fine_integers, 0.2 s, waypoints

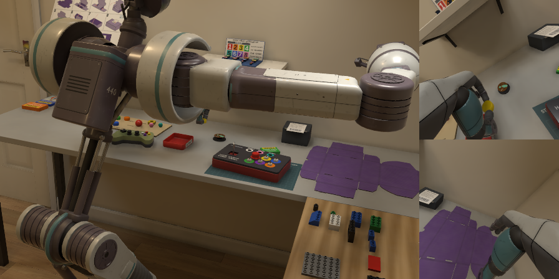R 714 -635 282, 0 0 -100, 99 -16 0, 119, tips 21 -14 152, 30 130 154, 6 130 155. L 689 70 111, 0 1 -100, -97 -25 -1, 12, tips 25 -35 133, 26 -79 135, 9 -55 79. Base. Camera -881 -785 729, 83 43 -36, 48 -88 5
71361,-63475,28200,-23917,-20298,-25,11900,2132,-1358,15191,2993,12959,15360,576,13027,15451,68900,7025,11130,-24727,19211,47,1167,2462,-3499,13286,2642,-7901,13494,901,-5510,7944,0,0,0

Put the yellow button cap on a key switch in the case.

71366,-63414,28202,-23913,-20300,-41,11900,2125,-1353,15192,2996,12954,15362,572,13023,15453,67867,1267,11194,-23427,20811,90,0,2550,-4440,12948,2820,-6805,13028,902,-5462,7969,-6,12,1
